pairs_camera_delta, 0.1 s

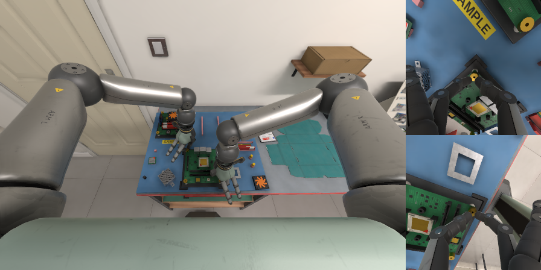R 84 203 623, 2 64 77, 46 67 -58, 4, tips 0 -12 144, 23 103 129, 0 10 146, -23 102 129. L -86 67 717, -8 64 76, 73 -49 48, 4, tips 0 12 145, 23 -102 130, 0 -10 146, -23 -103 129. Base. Head 0 54. Camera 692, 0 -58 -81

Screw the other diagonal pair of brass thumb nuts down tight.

R: position x=-1 y=+1 z=+1 rotation rx=-0.1 ry=-17.0 rz=-23.7 grip=+1 thumb thumb_x=+0 thumb_y=+0 thumb_z=+0 index index_x=+0 index_y=+0 index_z=+0 middle middle_x=+0 middle_y=+0 middle_z=+0 ring ring_x=+0 ring_y=+0 ring_z=+0 | L: position x=-2 y=+2 z=+0 rotation rx=-0.1 ry=-17.0 rz=-23.3 grip=-1 thumb thumb_x=+0 thumb_y=+0 thumb_z=+0 index index_x=+0 index_y=+0 index_z=+0 middle middle_x=+0 middle_y=+0 middle_z=+0 ring ring_x=+0 ring_y=+0 ring_z=+0
